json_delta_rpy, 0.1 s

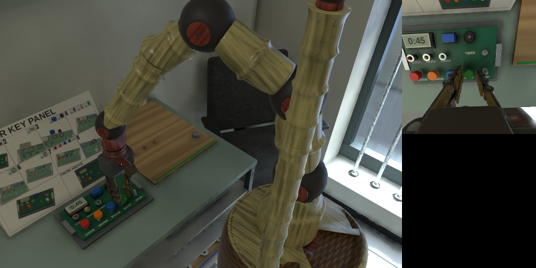R 491 214 63, 0 0 -100, 0 -100 0, 31. Base. Camera -213 612 946, 53 -57 -63, -72 -70 2

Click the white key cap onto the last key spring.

{"arm": {"position": {"x": 0.2, "y": -0.6, "z": 2.7}}}
